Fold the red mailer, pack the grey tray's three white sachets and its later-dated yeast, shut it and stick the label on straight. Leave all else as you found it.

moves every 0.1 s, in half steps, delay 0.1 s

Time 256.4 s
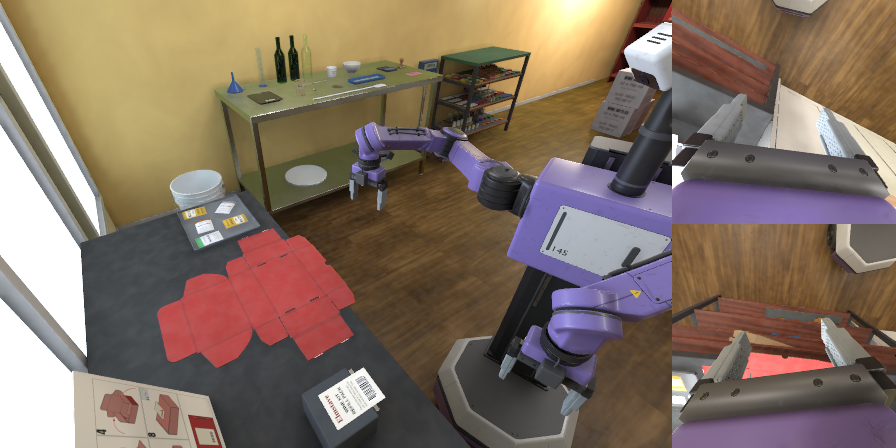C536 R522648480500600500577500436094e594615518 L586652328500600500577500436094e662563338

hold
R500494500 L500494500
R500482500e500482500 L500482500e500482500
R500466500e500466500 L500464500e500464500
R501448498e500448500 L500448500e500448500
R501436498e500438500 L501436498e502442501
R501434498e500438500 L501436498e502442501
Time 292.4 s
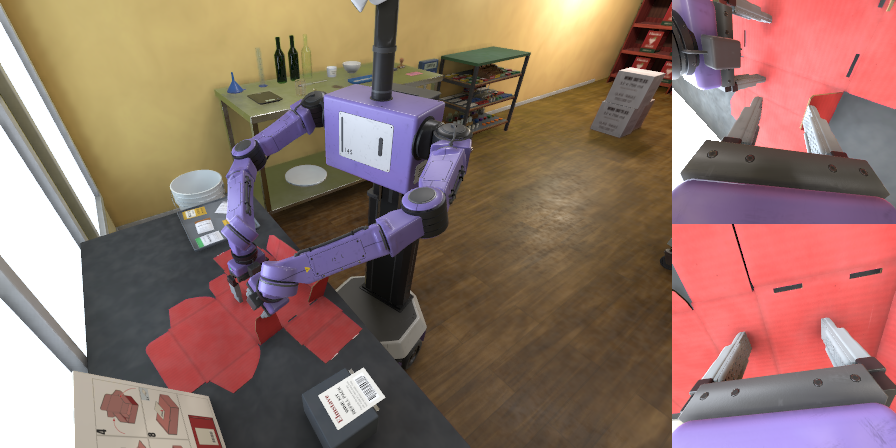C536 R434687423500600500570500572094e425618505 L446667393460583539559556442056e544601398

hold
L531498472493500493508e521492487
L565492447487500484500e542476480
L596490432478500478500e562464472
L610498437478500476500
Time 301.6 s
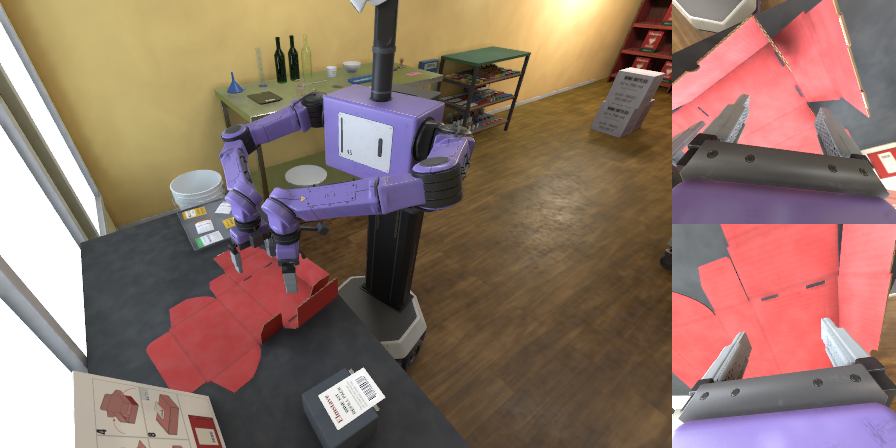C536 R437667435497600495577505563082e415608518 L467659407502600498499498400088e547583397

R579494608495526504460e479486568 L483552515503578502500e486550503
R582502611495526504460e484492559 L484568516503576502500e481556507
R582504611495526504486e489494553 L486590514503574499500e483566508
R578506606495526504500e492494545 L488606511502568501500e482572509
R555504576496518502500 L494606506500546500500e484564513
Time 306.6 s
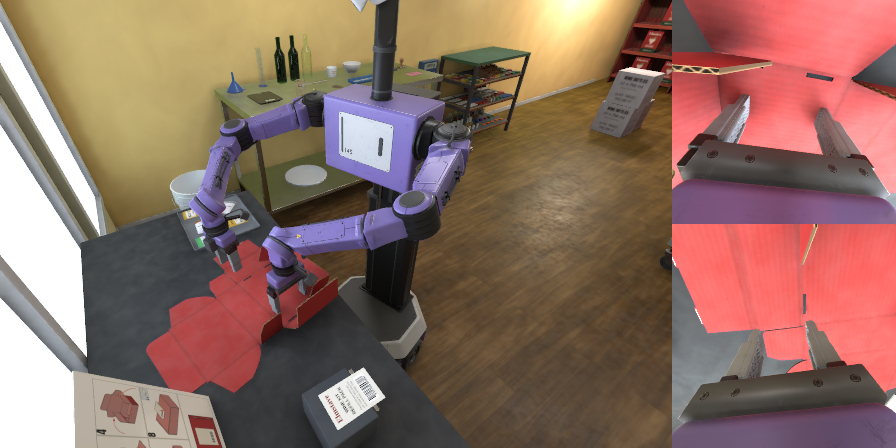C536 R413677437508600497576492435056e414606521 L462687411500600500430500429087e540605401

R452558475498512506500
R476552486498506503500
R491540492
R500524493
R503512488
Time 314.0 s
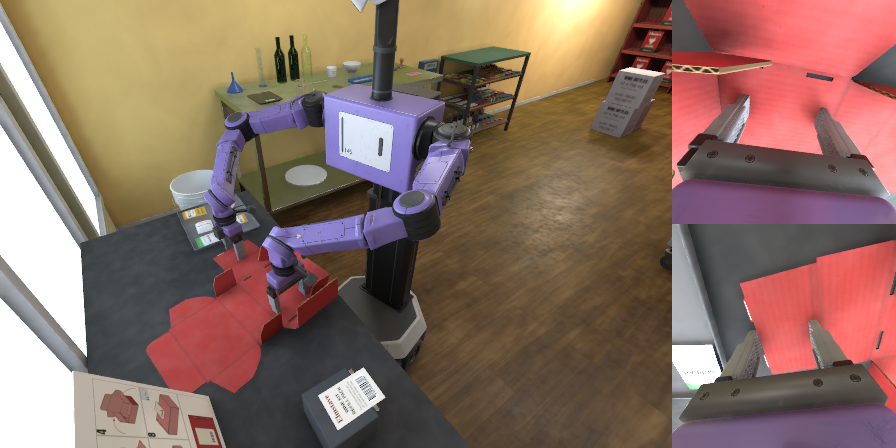C536 R410688465503600497571496430065e410609546 L462687411500600500430500429087e540605401

R502492489518500519500e501500462
R506478487504500505500
R509460482489498488500
R517444475476498474500
R523436470471498468500
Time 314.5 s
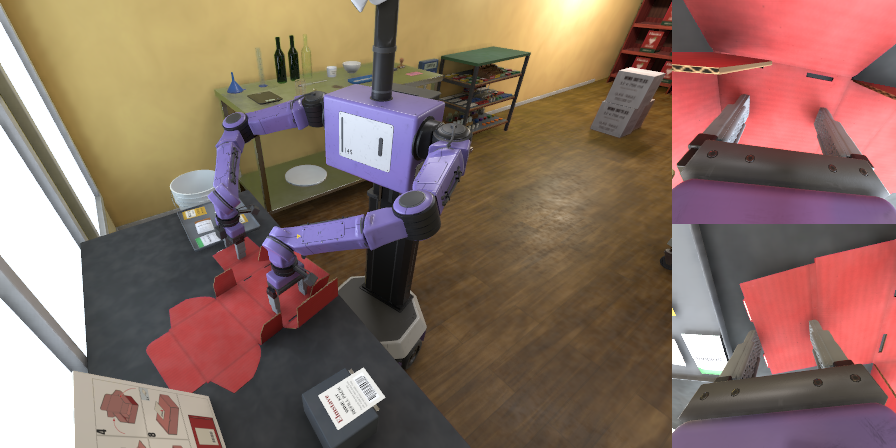C536 R411684464495600505571507429065e410608542 L462687411500600500430500429087e540605401

R531440461469500467500
R538446454469500467500
R548456446469500467500e502506516
R556468439471500471500e502512504
R560488432478500478500e502520482
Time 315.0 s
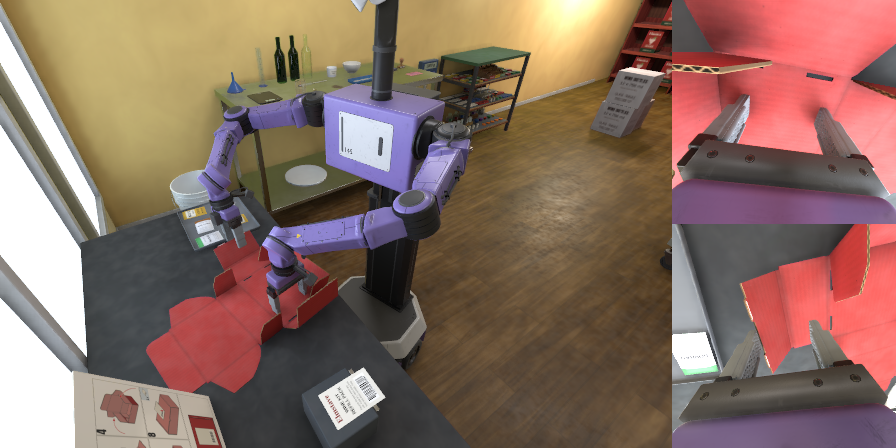C536 R416670459515598485569478431065e410604549 L462687411500600500430500429087e540605401

R559506434e503522463
R547520445e502518461
R526522465
R489504502
R454486536498500499485
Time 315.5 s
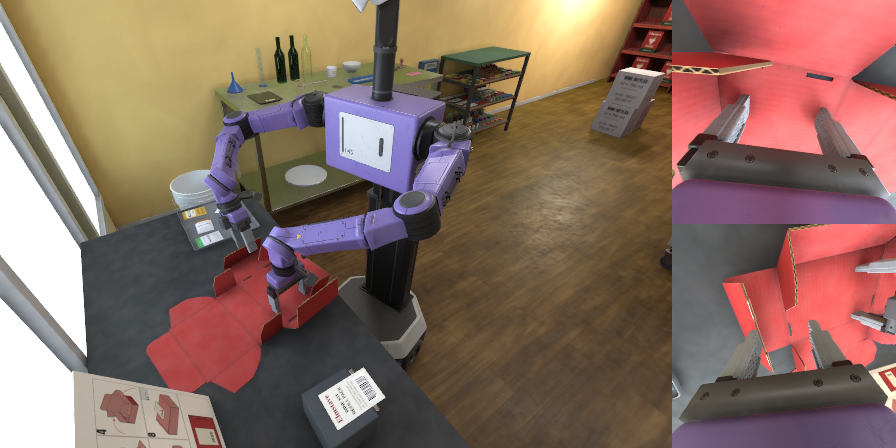C536 R428668447524594477567467434063e410607543 L462687411500600500430500429087e540605401

R425488565
R414504575498500499482e505490575
R419534573e509502566
R430556561e510510550
R462560532
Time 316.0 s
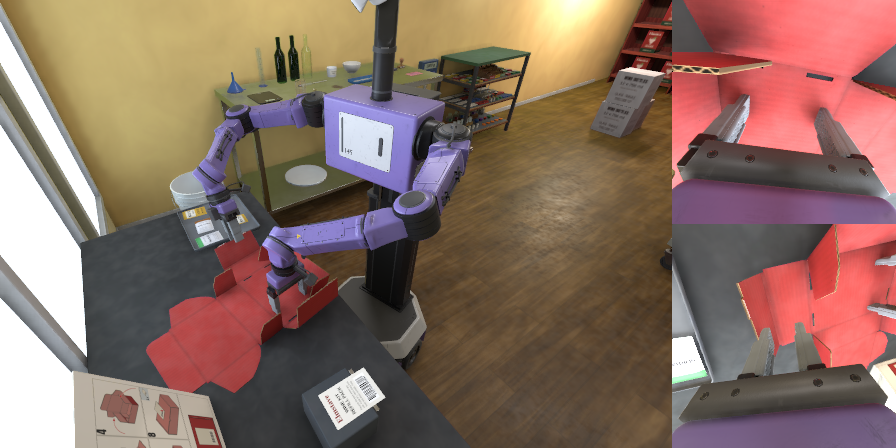C536 R415668460524594475567466434030e410605555 L462687411500600500430500429087e540605401

R491548503501500498490
R512522482
R516500477500500500480
R513488480498500499500
R506490487498500496500
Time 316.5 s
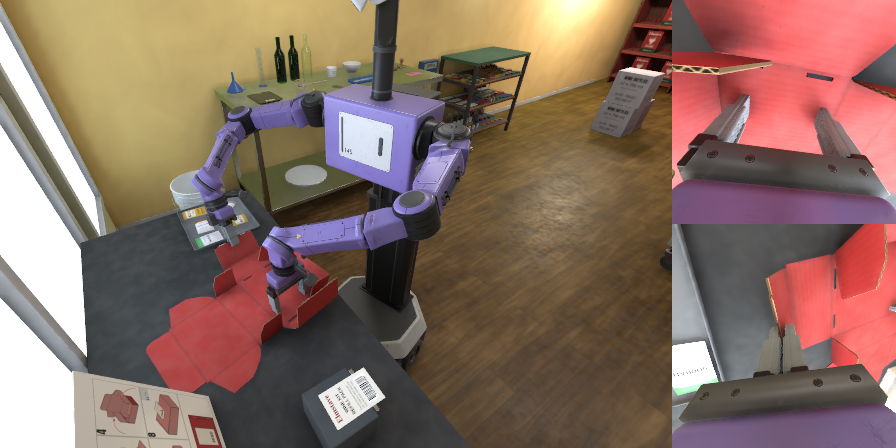C536 R413675462525594475566465434004e411607556 L462687411500600500430500429087e540605401

R500494493498500496500
hold
hold
hold
R499504494
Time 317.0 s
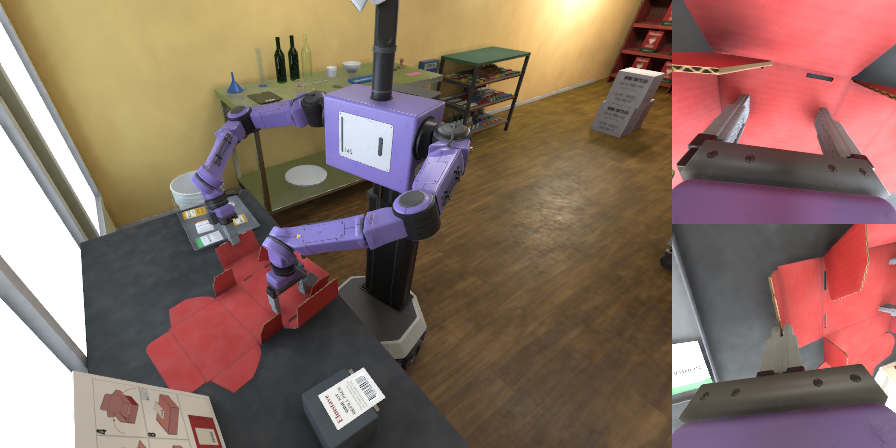C536 R414673461526593474566463435002e411606556 L462687411500600500430500429088e540605401

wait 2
R502504494
R508490488505500503500
R516464480514500514500
R528442468525500524500e490476440
R539432456529500529500e491474417
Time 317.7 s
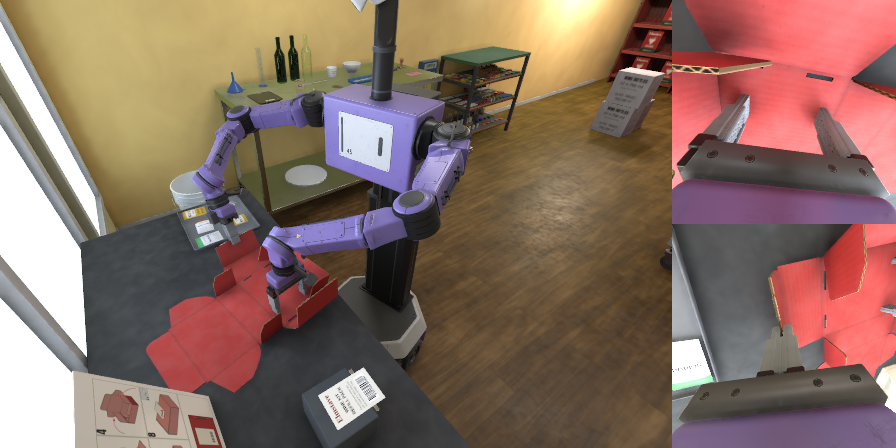C536 R414671461523595478568468433002e410605554 L462687411500600500430500429088e540605401

R547436447530500530500
R555444440530500530500
R561456435530500530500
R565468428528500531500e529460360
R570482424528500531500e545466354
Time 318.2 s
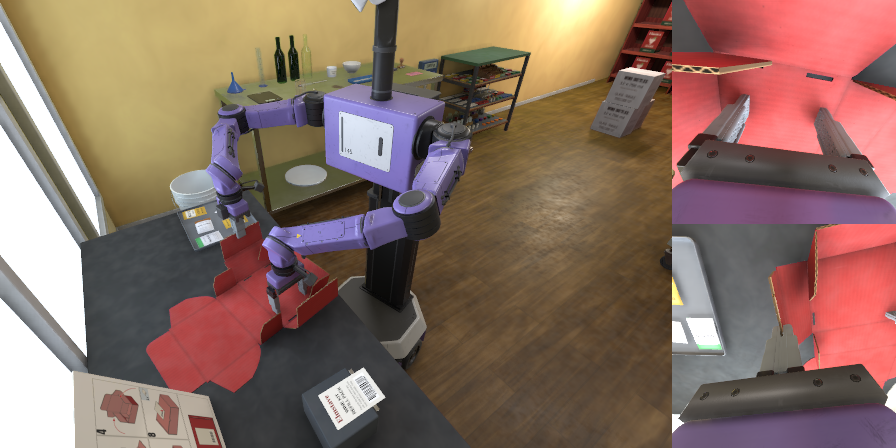C536 R424657452498600503571504430002e410597532 L462687411500600500430500429088e540605401

R572498421528500531500
R559508434522500524500
R537514455512498515500
R503512488497498501500
R474508517483498489500e465518556
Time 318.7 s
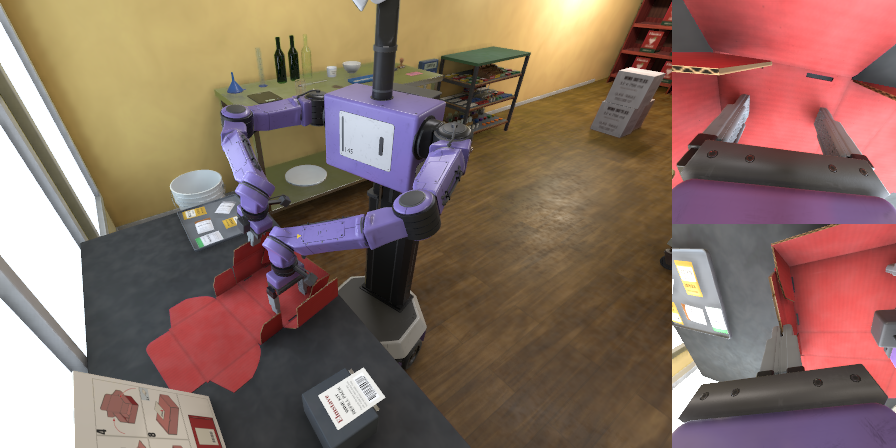C536 R437654438478594524567533434002e421589503 L462687411500600500430500429088e540605401

R460492531474500478528e446522591
R460472531468500472500e446516606
R456470501471500475495e463514581
R442490461478500483470e488522528 Le499512502
R425522425487500491500e510536478
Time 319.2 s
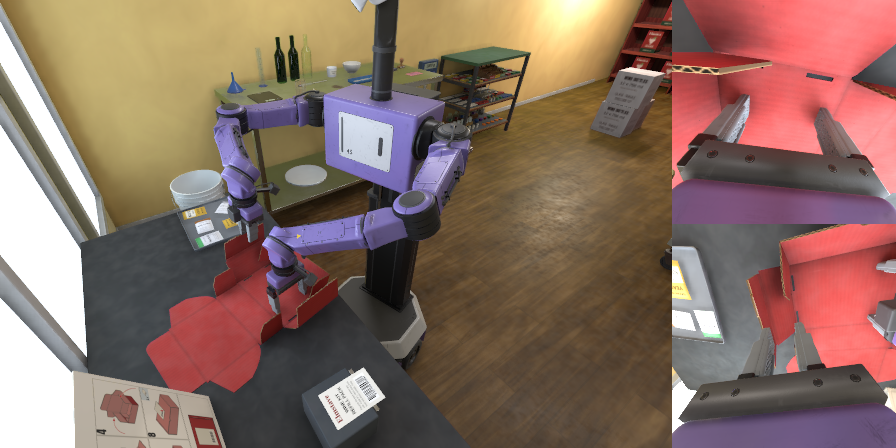C536 R431650443491599509570513430018e413592518 L462687411500600500430500429088e540605401

R414540406491500496500e524540446
R409548403492500497500
R409548403491500499500
R413556408491500499500
R422572412491500499500e565538418
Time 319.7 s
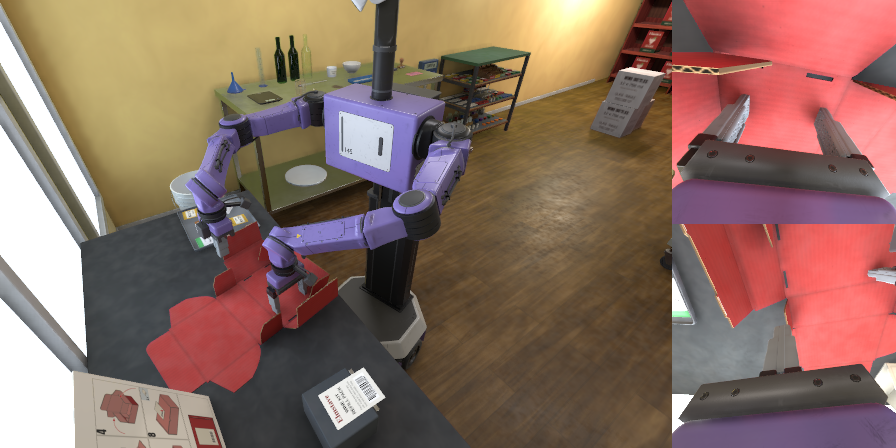C536 R415656426496600501571504429000e418598509 L462687411500600500430500429088e540604401

R440594431493500500500e567546425
R461616457494500501500e560554444
R480606479
R491570492
R496532495
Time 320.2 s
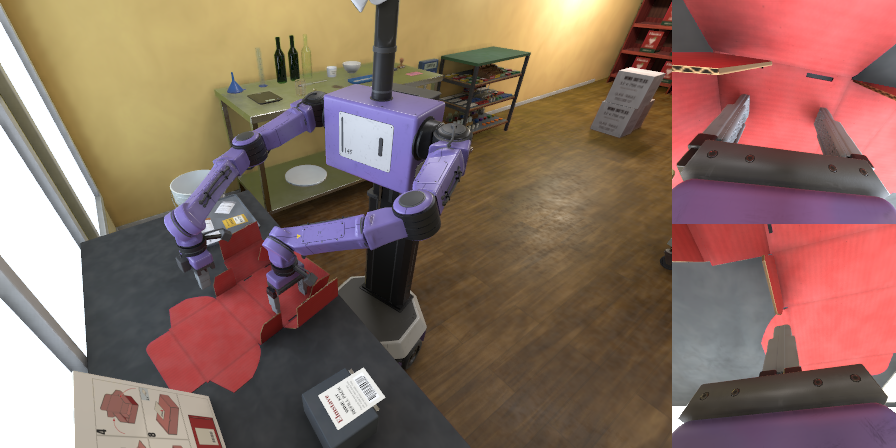C536 R403675414497600497571500429000e431607494 L462687411500600500430500429088e540604401

hold
hold
hold
R502504501500498500500 L502532501
R507502507 L502536501
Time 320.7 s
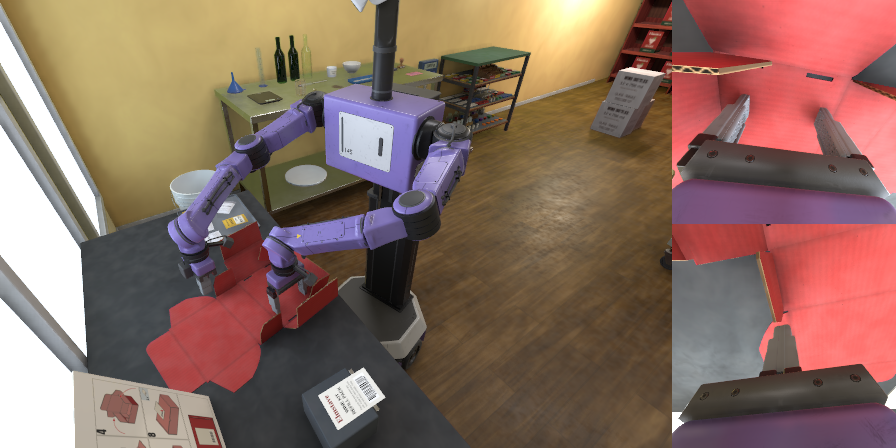C536 R403678414496600496571500429000e432609494 L462687411500600500430500429088e540604401

R508498510497498501500 L502538501
R508494510496500502500
R512480515493500507500
R522468522488500511500
R533464534486500514500e441484581 L500538500
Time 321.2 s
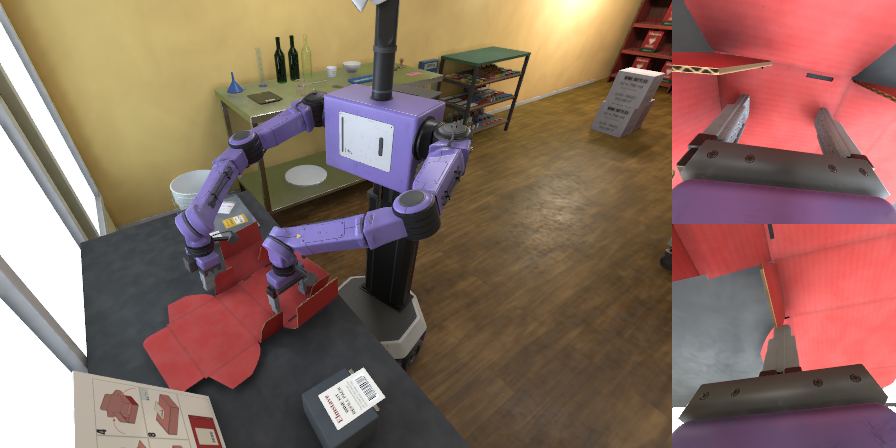C536 R406675416493599493571500430000e426608500 L462688411500600500430500429088e540604401

R541468542484500513500
R550480543484500513500
R555490544484500513500
R558504543484500516500e475498563
R556514545484500516500e481508557
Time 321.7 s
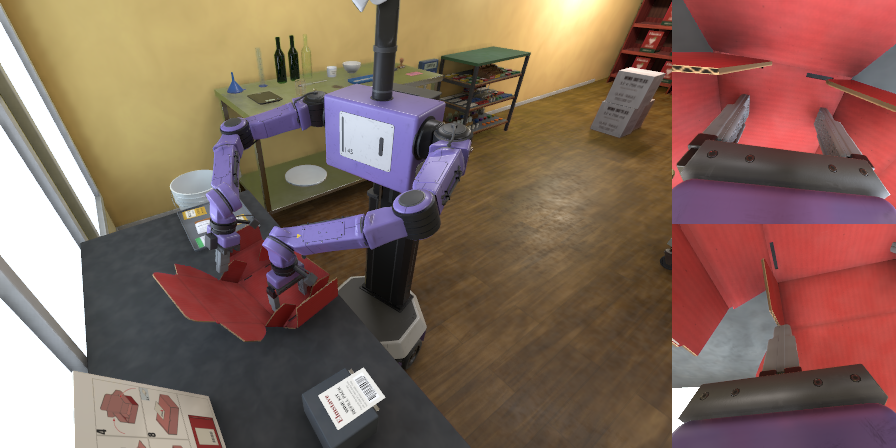C536 R415667425480596479571499430000e415604517 L462688411500600500429500429088e540605401

R552526545484500516500
R547534541486500514500 L501538498
R532534528489498509500
hold
hold
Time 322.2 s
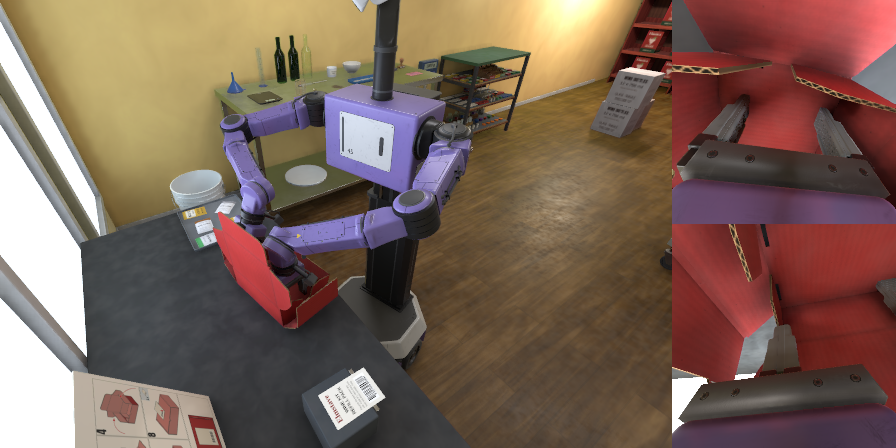C536 R426669434469589468571500430000e412605527 L462687411500600500429500429088e540605401

hold
hold
L501496498500498500472e508500496
L503456499
L512414501
R496516495 L520384499e533434476
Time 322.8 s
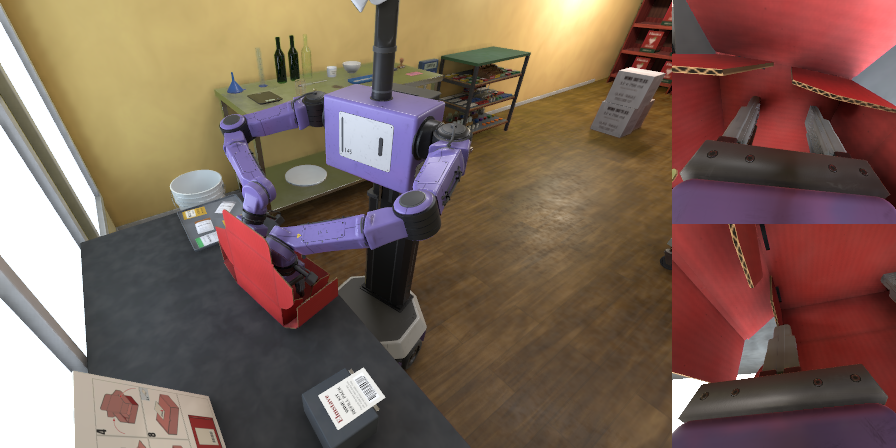C536 R426669434469589467572499430000e411605528 L463686412501600500429500429060e541604400

L544390503500500500500e552438472
L565408503501502498500
L587450500
L592488492
L553522475
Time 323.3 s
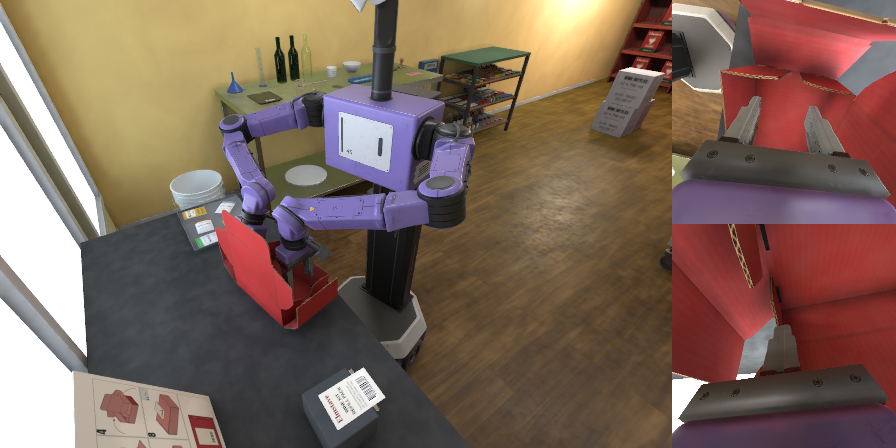C536 R426669434469589467572499430000e411605528 L473665412499600500429499429060e552592394

Re501506498 L500536457e506524499
L465538452
L460532459
L476528474500500500497
hold
